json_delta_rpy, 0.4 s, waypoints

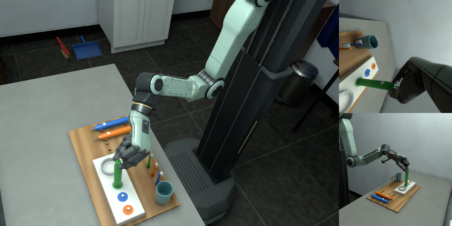R 613 197 1033, 71 3 -70, 0 100 4, 5, tips 20 39 148, 22 71 150, 8 54 76, -14 52 67. Camera 814 651 1836, -41 -53 -74, -87 47 15

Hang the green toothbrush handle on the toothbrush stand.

{"arm": {"position": {"x": 0.1, "y": 0.0, "z": -2.8}, "grip": 0.06, "thumb": {"thumb_x": -0.2, "thumb_y": -2.1, "thumb_z": 0.1}, "index": {"index_x": -0.1, "index_y": 0.9, "index_z": -0.1}, "middle": {"middle_x": 0.0, "middle_y": 0.1, "middle_z": 0.0}, "ring": {"ring_x": 0.0, "ring_y": 0.1, "ring_z": 0.4}}}
